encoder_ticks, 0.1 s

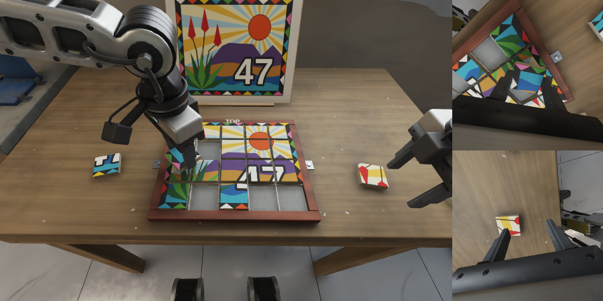R joints 100 90 -100 137 -90 90 -41, 282 -323 67, 0 0 -100, -100 4 0, 66. L joints 107 31 -108 119 -82 76 35, 353 82 68, 0 0 -100, 75 66 0, 51. Torso joints 381. Base. Head -1 53. Camera 114 -1 386, 61 -1 -80, -2 -100 0
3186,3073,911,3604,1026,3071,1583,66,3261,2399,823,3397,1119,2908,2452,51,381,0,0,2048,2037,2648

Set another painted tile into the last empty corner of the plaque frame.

3175,3171,928,3560,1016,3088,1441,66,3255,2297,843,3372,1129,2901,2636,46,381,0,0,2048,2037,2648
